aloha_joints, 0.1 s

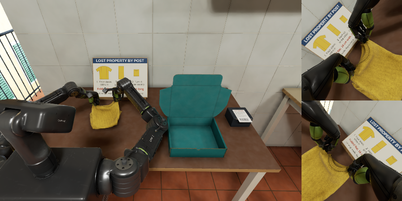R joints 75 23 -54 78 58 -73 18, 633 -71 918, 7 9 -99, 88 47 10, 0, tips 15 48 121, 22 56 125, 5 55 125, -12 50 122, -28 52 109. L joints 82 28 -70 86 60 -70 32, 606 67 901, 6 -3 -100, -91 42 -6, 0, tips 14 -49 120, 21 -59 126, 4 -57 126, -13 -51 122, -28 -53 109. Torso joints 295. Base. Camera -243 -308 1572, 80 1 -60, 1 -100 -1
[1.424, 0.489, -1.225, 1.503, 1.050, -1.223, 0.557, 0.00, 0.014, -0.049, 0.120, 0.021, -0.059, 0.126, 0.004, -0.057, 0.126, -0.013, -0.051, 0.122, -0.028, -0.053, 0.109, 1.306, 0.408, -0.949, 1.365, 1.017, -1.270, 0.309, 0.00, 0.015, 0.048, 0.121, 0.022, 0.056, 0.125, 0.005, 0.055, 0.125, -0.012, 0.050, 0.122, -0.028, 0.052, 0.109, 0.295, 0.000, 0.000, 0.000]

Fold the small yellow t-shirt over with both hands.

[1.437, 0.543, -1.220, 1.622, 1.050, -1.228, 0.610, 0.00, 0.021, -0.080, 0.100, 0.020, -0.034, 0.113, 0.005, -0.044, 0.119, -0.013, -0.052, 0.122, -0.028, -0.053, 0.109, 1.301, 0.447, -0.939, 1.460, 1.028, -1.289, 0.319, 0.00, 0.021, 0.080, 0.099, 0.020, 0.033, 0.114, 0.005, 0.043, 0.118, -0.013, 0.050, 0.122, -0.028, 0.053, 0.109, 0.296, 0.000, 0.000, 0.000]
